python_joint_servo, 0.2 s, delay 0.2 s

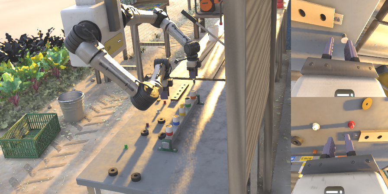R joints 44 1 -89 102 45 -99 91, 285 114 67, 0 0 -100, -10 100 0, 30. L joints 38 74 -72 109 66 -65 35, 370 434 58, -1 0 -100, 5 100 0, 33. Torso joints 423. Camera 855 -1532 837, -35 85 -40, 94 33 -12
right.servo_j([0.773, 0.023, -1.551, 1.786, 0.782, -1.725, 1.592])
right.gripper.move(0.030)
left.servo_j([0.659, 1.298, -1.252, 1.896, 1.150, -1.126, 0.609])
left.gripper.move(0.033)
torso.move(0.423)

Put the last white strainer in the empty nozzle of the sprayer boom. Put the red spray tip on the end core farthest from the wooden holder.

right.servo_j([0.744, -0.077, -1.585, 1.685, 0.751, -1.703, 1.588])
left.servo_j([0.648, 1.315, -1.254, 1.872, 1.163, -1.098, 0.573])
